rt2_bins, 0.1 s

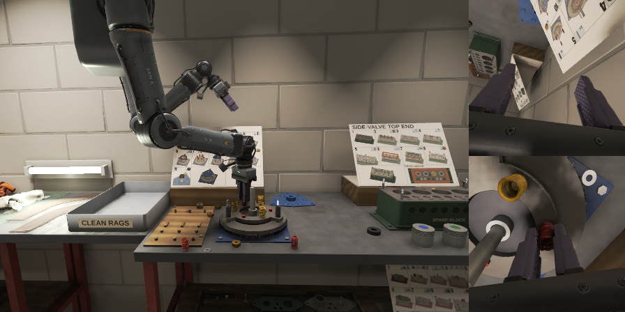R 413 -71 83, 0 0 -100, -27 96 0, 21. L 460 148 432, 59 -14 -79, 23 97 0, 76. Base. Camera 42 -947 419, 35 92 -18, 93 -36 -2

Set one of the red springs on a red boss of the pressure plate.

0 128 128 128 128 128 128 255 128 128 128 128 128 128 49 128 128 128
